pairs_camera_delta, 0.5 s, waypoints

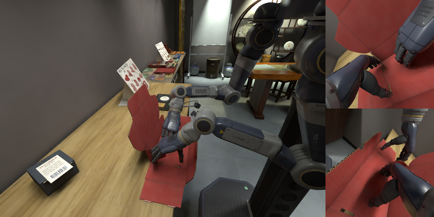R 51 157 736, -8 86 50, -21 48 -85, 92, tips 16 -8 124, 21 100 125, 4 98 125, -13 100 122, -27 99 105. L 24 202 603, -1 87 50, 98 10 -16, 89, tips 15 5 124, 20 -99 125, 4 -98 125, -13 -99 122, -28 -99 105. Base. Camera 1317, -4 -87 -49

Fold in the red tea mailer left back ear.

R: position x=+2 y=+10 z=+7 rotation rx=+0.4 ry=+0.1 rz=-0.6 grip=-3 thumb thumb_x=+0 thumb_y=+3 thumb_z=+0 index index_x=+1 index_y=-1 index_z=+0 middle middle_x=+0 middle_y=+1 middle_z=+0 ring ring_x=+0 ring_y=+0 ring_z=+0 little little_x=+0 little_y=+0 little_z=+0 | L: position x=-3 y=-5 z=+16 rotation rx=+0.1 ry=-1.5 rz=-0.3 grip=-10 thumb thumb_x=+0 thumb_y=-5 thumb_z=+0 index index_x=+1 index_y=+6 index_z=+0 middle middle_x=+0 middle_y=+5 middle_z=+0 ring ring_x=+0 ring_y=+4 ring_z=+0 little little_x=+0 little_y=+4 little_z=+2 | base forward=+0 left=+0 turn_left=+0.0
